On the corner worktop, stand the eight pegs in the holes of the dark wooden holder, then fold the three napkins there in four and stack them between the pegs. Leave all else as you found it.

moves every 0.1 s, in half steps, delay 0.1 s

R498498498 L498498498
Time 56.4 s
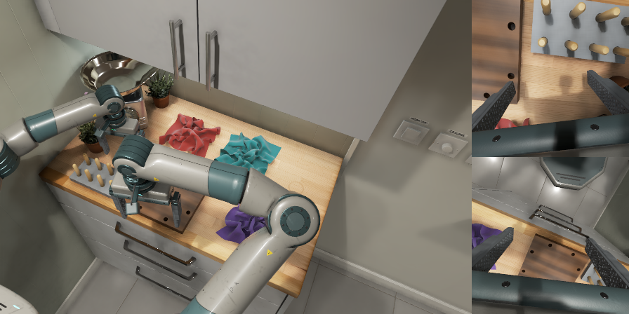C553 R453714358500600500401500514128e533661333 L413758443500600500401500515128e345699392

R505488505510502498500
R518472517523506493500
R530458529537508489500 L499498496
R537448533544510487500
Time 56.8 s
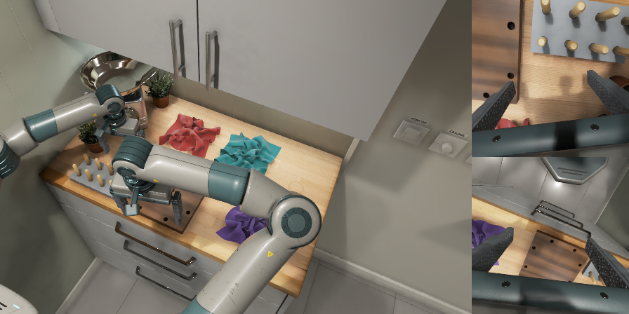C553 R455712360502600506401501516128e533660332 L413758443500600500401500515128e345699392

R539444535546510487500
R538442537548512486500e510468457
R538442539548512486500e508470458
R538442539548512486500e508472460
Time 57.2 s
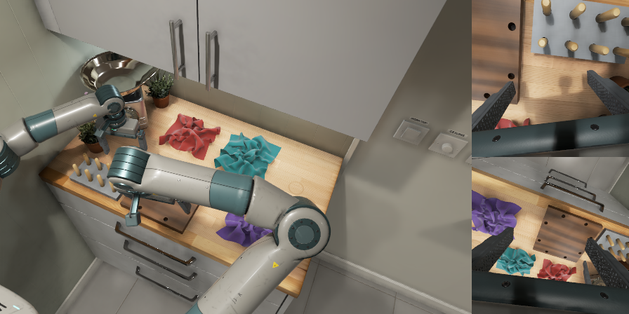C553 R461704366510595531403503522128e535655326 L413758443500600500401500515128e345699392

R540440537548510486500 L498498498
R539440535548510484500
R539440535548510484500
R539438535548512484500
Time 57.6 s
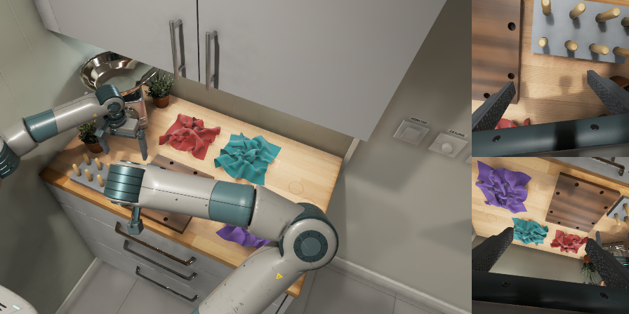C553 R468695372519583553404504529128e537650319 L413758443500600500401500515128e345699392

R539436535548512486500e506482468
R539436533548512486500e504474458
R539436531548510486500e504476458
R538436529548510486500e502482469
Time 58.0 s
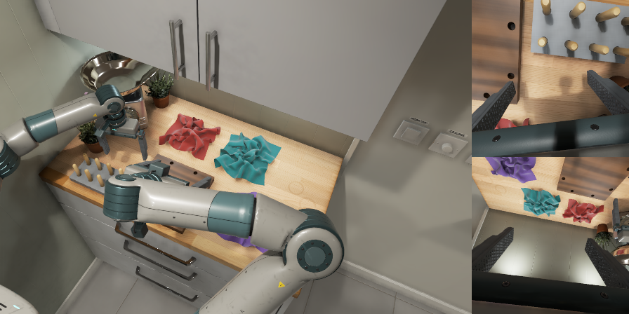C553 R474685378529565571407502536128e537647314 L413758443500600500401500515128e345699392

R531446524538508488500e503492483
R517464515525506493500
hold
R500492500
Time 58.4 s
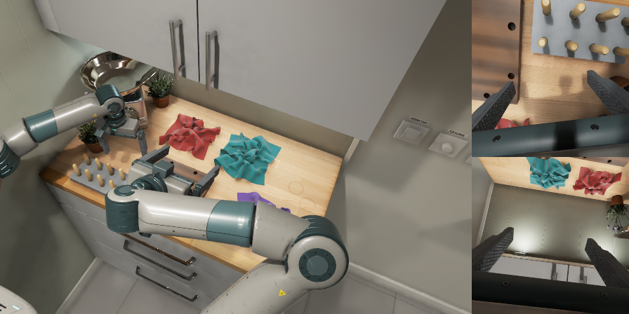C553 R479678382535548580408500540128e538645309 L413758443500600500401500515128e345699392

hold
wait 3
R495498497
R495498495
hold
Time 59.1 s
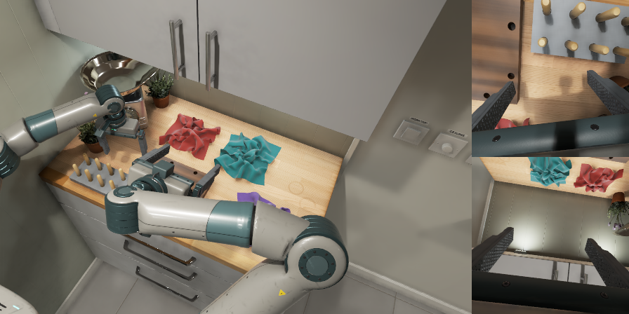C553 R479677382536547581409500540128e538645309 L413758443500600500401500515128e345699392

hold
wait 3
L493498497
L489498496 B501498498
L481498496500498500500 B502497497
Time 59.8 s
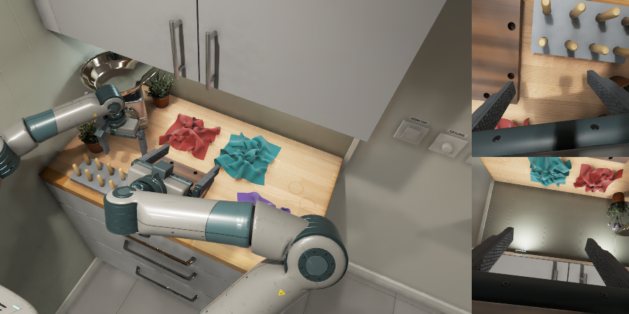C553 R479677382536547581408500540128e538644309 L413758443500600500401500515128e345699392

L476498494 B502495496
L470498494500498500500 B502494495
L464498493500498500500 B503493494
R499496496 L456496492500496500500 B504492493
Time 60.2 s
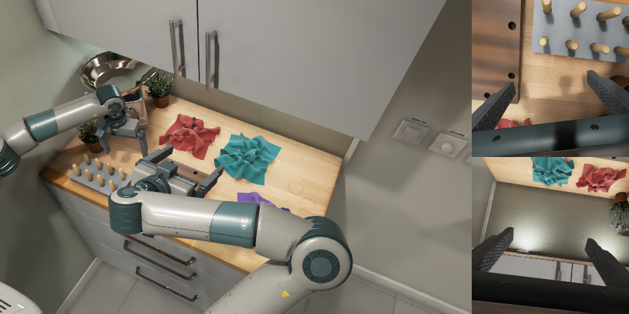C553 R482677381536547580409500541128e540644308 L414758443500600500401500515128e345699393

L449498492500496500500 B504491492
L443500491500494500500 B505490491
L439498490 B505489490
L431498489500494500500 B506488489
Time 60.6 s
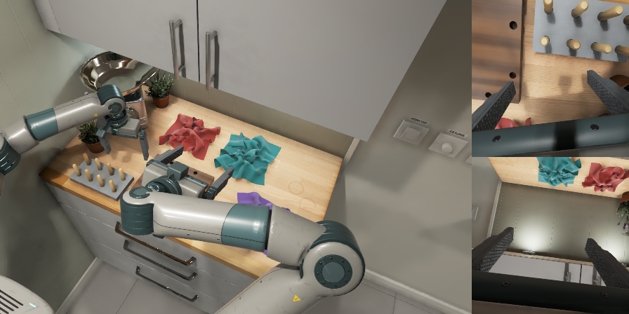C553 R489677381538547580410500543128e545644306 L414758443500600500401500515128e344699395

L426498488500494500500 B506487488
L422498487500494500500 B506487487
L418498488500494500500 B506486487
L416498486498492500500 B507485486
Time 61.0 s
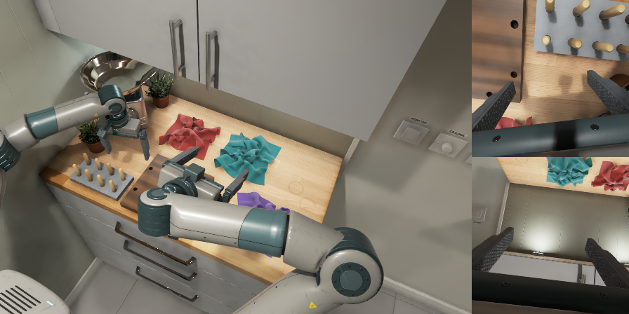C553 R498677379541547578411500546128e552644303 L415758443500600500401500515128e343699397

L412498487498492500500 B507484486
L412500487498492500500 B507484486
L407498486500492500500 B507484486
L405498484500492500500 B507484485
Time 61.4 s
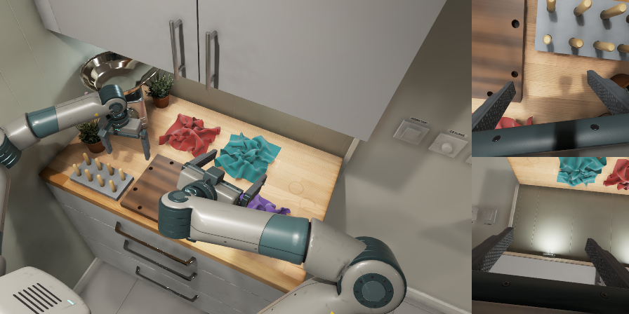C553 R510677377544547576413500550128e560644299 L415758443500600500401500515128e343700399

L405498484500492500500 B507484485
L406498486500492500500 B507484485
L407498486 B507484485
L407498486498494500500 B507484485
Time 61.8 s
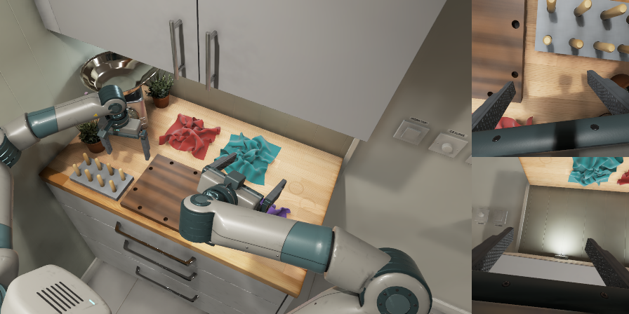C553 R521677375547547575416500553128e569644294 L415758443501600500401501515128e342701400

L409498485498492500500e431500471 B508484486
L411498485498492500500 B507485487
L414498488500492500500 B507485487
L418498486500494500500 B506486487
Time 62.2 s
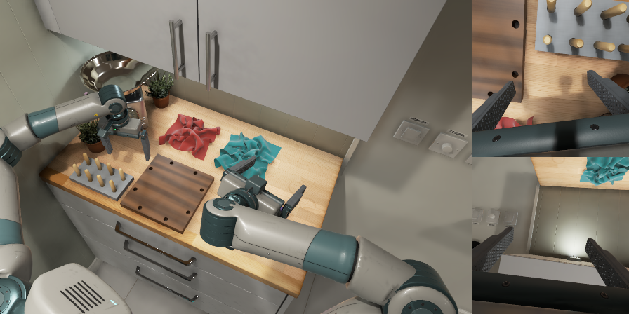C553 R533677372550547573418500557128e577645289 L415758443501600500401501515128e342701400

L420496487500494502500 B506487488
L426498488500494502500 B506488488
L429498490500494500500 B506488489
L437498490500494500500 B505489490
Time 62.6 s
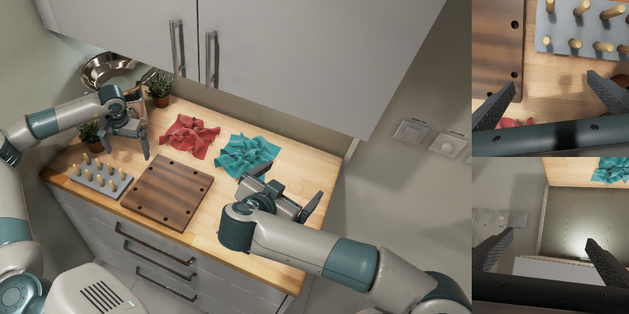C553 R543677368553547571420500560128e584645285 L415758443500600500401500515128e343702399

L441498491 B504490491
L447498490500496500500 B504491492
L453498491500496500500 B503492493
L460498494 B503494494
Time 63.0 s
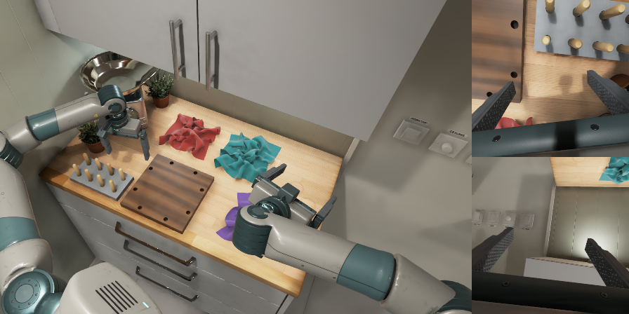C553 R550677366555547569422500562128e589645281 L415758443501600500401501515128e343703398

L466498494 B502495495
L473498495500498500500 B502496497
L481498496 B501497498
hold
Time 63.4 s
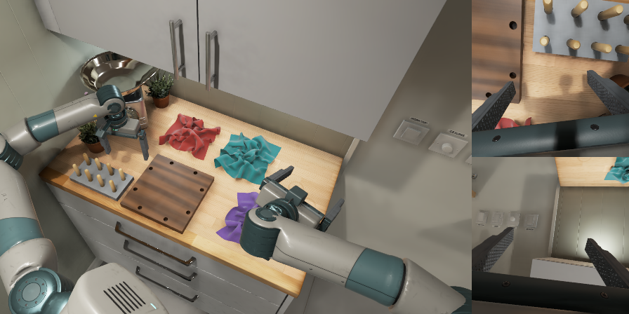C553 R554677365556547568422500563128e592645279 L414758443501600500401501515128e343704396

L495498497
L497498496
hold
hold
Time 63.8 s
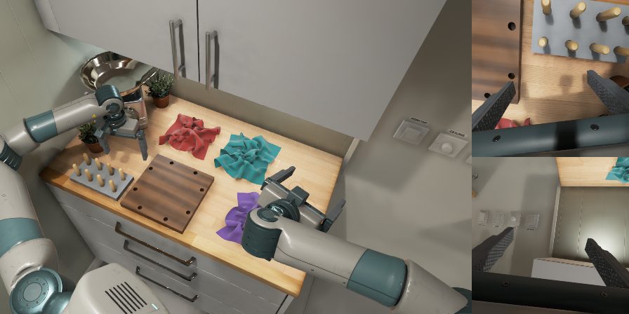C553 R554677364556547568423500563128e592645279 L413758443501600500401501515128e343704396

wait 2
Le502484500
Le502468498
Le501452494
Le503446493
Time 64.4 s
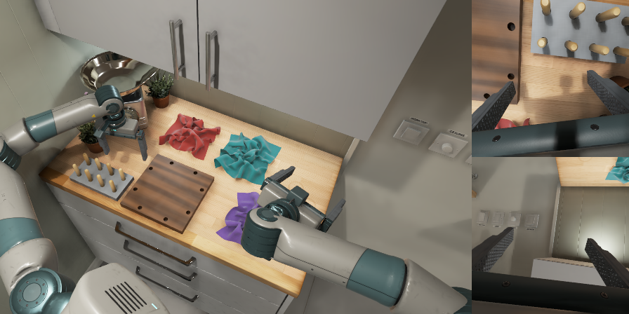C553 R554677365556547568423500563128e592644279 L413758443501600500401501515128e343702396

Le505444493
Le507442493
Le509440492
Le511440492
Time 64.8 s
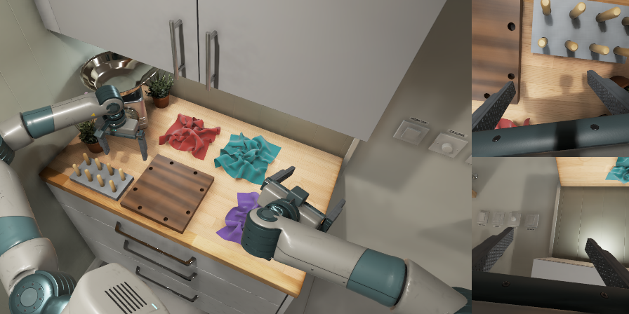C553 R554677364556547568423500563128e592644279 L413758443501600500401501515128e343693394

Le513440491
Le517438491
Le520434490
Le522434489
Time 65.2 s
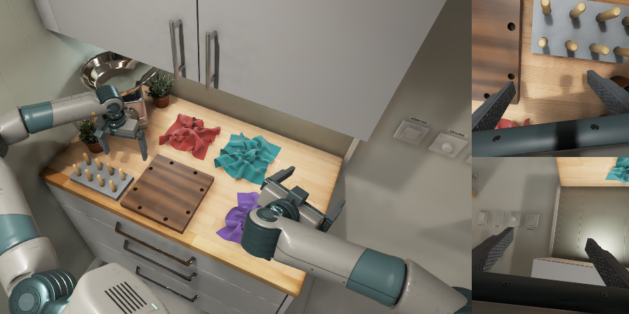C553 R554677364556547568423500563128e592644279 L413758443501600500401501515128e344684392

Le527434491
Le529436490
Le535432489
Le537436489
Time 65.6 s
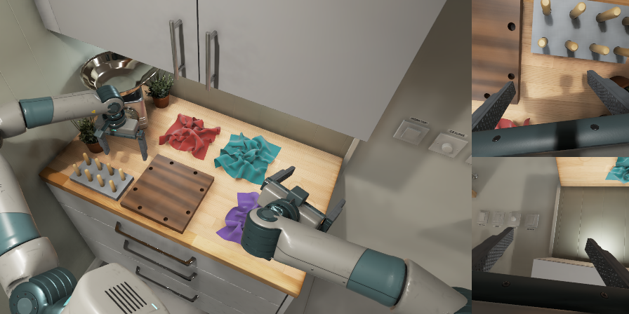C553 R554677364556547568423500563128e592644279 L413758443501600500401501515128e347674390

hold
Le520470496
hold
hold
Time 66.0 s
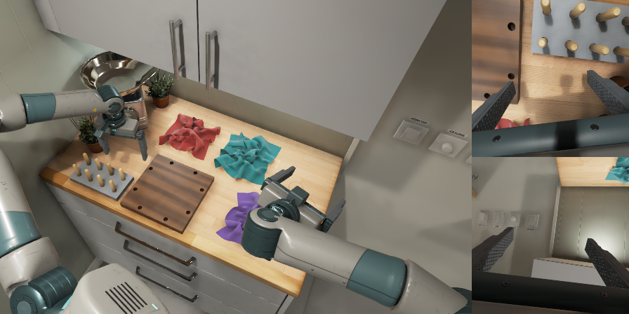C553 R555677364556547568423500563128e592645279 L413758443501600500401501515128e351666389

hold
hold
hold
L498498498 B500499500
L494498501 B500497500
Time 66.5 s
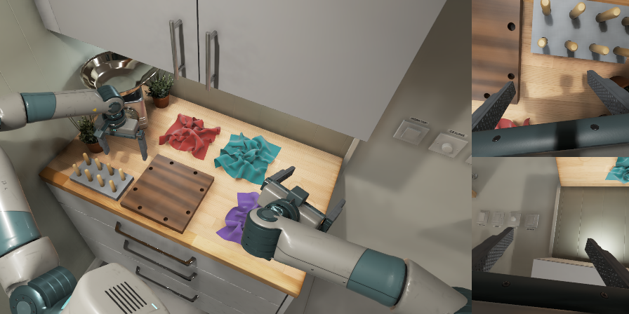C553 R554677364556547568423500563128e592644279 L413758443501600500401501515128e352664389

L488498502 B500495500
L486496503 B500493500
L481496506 B500491500
L477496507 B500489500
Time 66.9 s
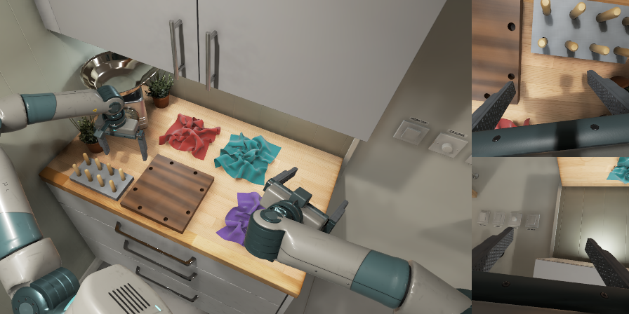C553 R556677364556547568423500563128e594644278 L413758443501600500401501515128e352665388

L473498509 B500488499
L469498510 B500487499
L465498511 B500486500
L463498511 B500484500
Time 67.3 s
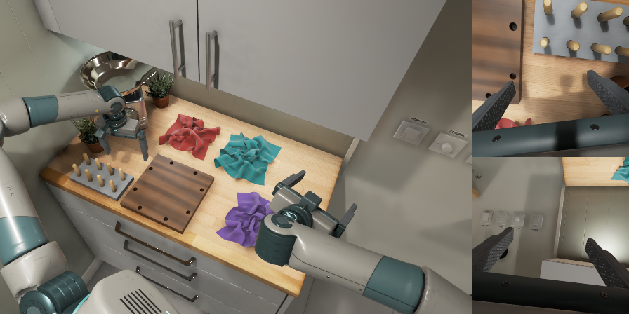C553 R561677361556547568423500563128e598644276 L414758442501600500401501515128e354667385

L462496514 B500484500
L460496514 B500483500
L460496514 B500483500
L458498514 B500483499
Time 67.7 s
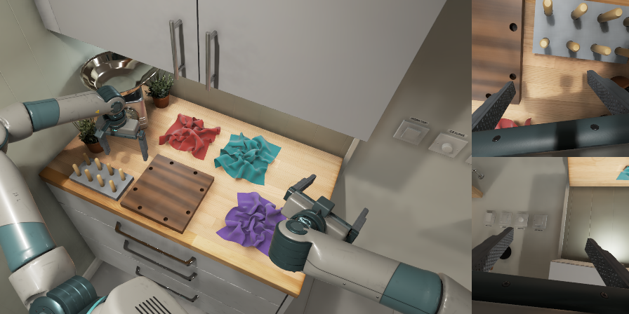C553 R567677359556547568423500563128e604644274 L414758442501600500401501515128e357669381

L458498514 B500483499
L458498514 B500483500
L460498514 B500484500
L464498513 B500485500
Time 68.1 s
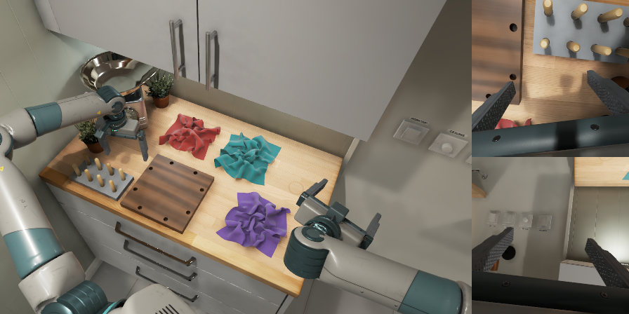C553 R574677356556547568423500563128e611644271 L414758442501600500401501515128e360671377

L464498513 B500486499
L465498511 B500487500
L469496510 B500488500
L473498507 B500490500
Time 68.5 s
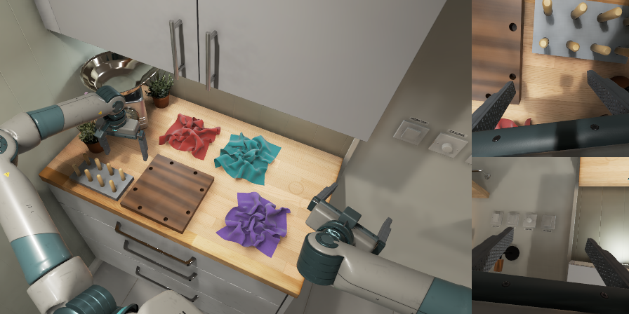C553 R579677353556547568423500563128e616644268 L413758442501600500401501515128e364673375

L479498506 B500492499
L483498505 B500494500
L487498505 B500495500
hold
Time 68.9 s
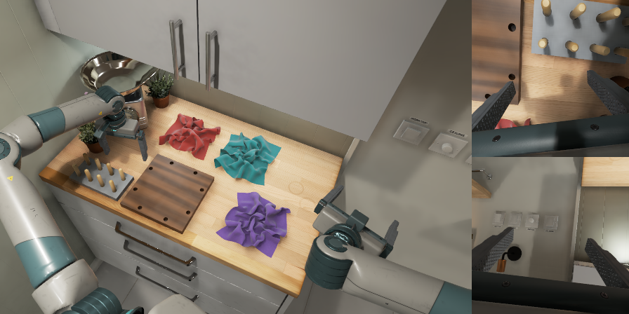C553 R582677352556547568423500564128e619644266 L413758442501600500401501515128e366674373

hold
hold
L498498498
hold
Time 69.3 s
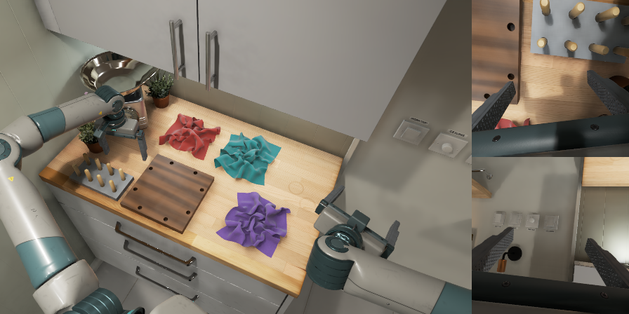C553 R583677352556547568423500564128e620644266 L413758443501600500401501515128e366675372

hold
hold
L502482491506490501486e488504492
L504466487512480500472e474510483
L505452483516472499500e462516475
